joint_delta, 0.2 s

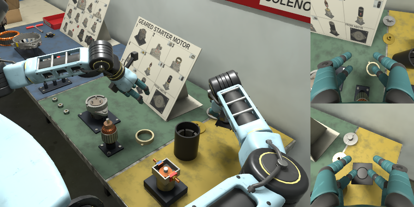R joints 79 22 -81 65 -123 59 -54, 710 -108 988, 59 10 -80, 20 -98 2, 48, tips 19 -32 131, 19 32 131, -19 20 131, -19 -20 131. L joints 64 44 -62 102 -131 77 -44, 603 179 1010, 57 -6 -82, -10 -99 1, 47, tips 19 32 131, 19 -32 131, -19 -31 131, -19 32 131. Torso joints 730. Base. Camera 3 -335 1533, 66 48 -58, 59 -81 0

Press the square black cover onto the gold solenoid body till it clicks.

R510586523641601545372499i500500500m500483494r500516494 L500500500500500501500501t500500500i500500500m500500500r500500500 B500500500
